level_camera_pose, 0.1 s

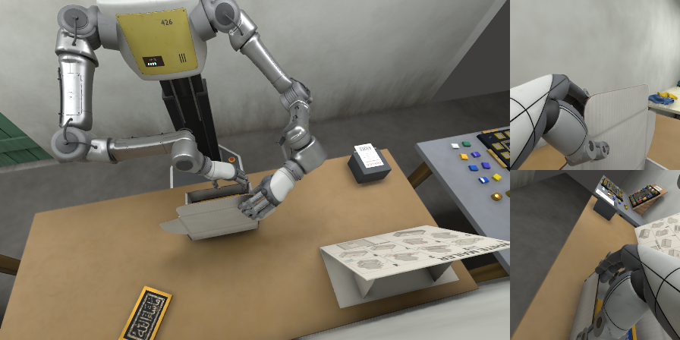R -98 796 467, 5 100 0, 100 -5 5, 91, tips 10 0 134, 23 111 132, 7 102 135, -11 104 131. L -24 635 308, -75 64 -16, 20 46 87, 37, tips 14 -24 134, 25 -77 136, 7 -77 136, -12 -78 131. Base. Camera 877, 0 83 55, 100 0 0
R475699367505600500600495505091t500500500i500500500m500500500r500500500 L494659327425564484520546587037t500500500i500500500m500500500r500500500 B500500500

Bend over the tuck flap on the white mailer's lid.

R475703367500600500600500505086t500499500i502487502 L494659327423560479524558578037
